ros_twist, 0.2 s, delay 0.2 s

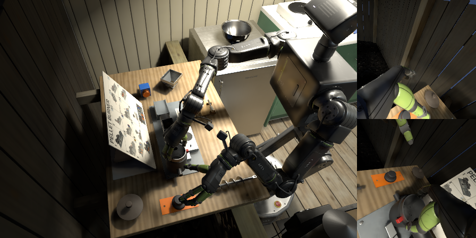R 589 137 119, -1 -1 -100, 81 58 -1, 74, tips 16 5 125, 23 93 126, 6 93 125, -10 43 56, -22 42 51. L 586 332 231, 83 -22 -52, -25 -97 0, 96, tips 15 12 123, 21 -106 124, 4 -106 125, -13 -107 122, -28 -104 102. Base. Camera 651 668 970, -8 -63 -77, -99 14 0

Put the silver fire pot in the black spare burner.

right_twist: {linear: {x: -0.002, y: 0.000, z: 0.000}, angular: {x: 0.00, y: 0.00, z: 0.00}}
right_gripper: {position: 0.059}
right_thumb: {thumb_x: 0.000, thumb_y: 0.000, thumb_z: 0.000}
right_index: {index_x: 0.000, index_y: 0.000, index_z: 0.000}
right_middle: {middle_x: 0.000, middle_y: 0.000, middle_z: 0.000}
right_ring: {ring_x: 0.000, ring_y: 0.000, ring_z: 0.000}
right_little: {little_x: 0.000, little_y: 0.000, little_z: 0.000}
left_twist: {linear: {x: 0.000, y: 0.000, z: 0.000}, angular: {x: 0.00, y: 0.00, z: 0.00}}
left_gripper: {position: 0.096}
left_thumb: {thumb_x: 0.000, thumb_y: 0.000, thumb_z: 0.000}
left_index: {index_x: 0.000, index_y: 0.000, index_z: 0.000}
left_middle: {middle_x: 0.000, middle_y: 0.000, middle_z: 0.000}
left_ring: {ring_x: 0.000, ring_y: 0.000, ring_z: 0.000}
left_little: {little_x: 0.000, little_y: 0.000, little_z: 0.000}
cmd_vel: {linear: {x: 0.000, y: 0.000}, angular: {z: 0.00}}
